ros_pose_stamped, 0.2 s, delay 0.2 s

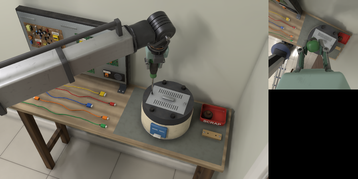R 708 -502 315, 30 14 -94, 46 -89 2, 32. Base. Camera -15 -709 986, 63 25 -73, 37 -93 0
pose: {position: {x: 0.7085, y: -0.5018, z: 0.3148}, orientation: {x: -0.957, y: -0.234, z: -0.167, w: 0.033}}
gripper: {position: 0.0323}
base: {forward: 0.0000, left: 0.0000, turn_left: 0.000}

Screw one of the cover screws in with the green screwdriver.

pose: {position: {x: 0.7090, y: -0.4989, z: 0.3117}, orientation: {x: -0.946, y: 0.276, z: -0.160, w: -0.050}}
gripper: {position: 0.0000}
base: {forward: -0.0002, left: -0.0001, turn_left: 0.000}
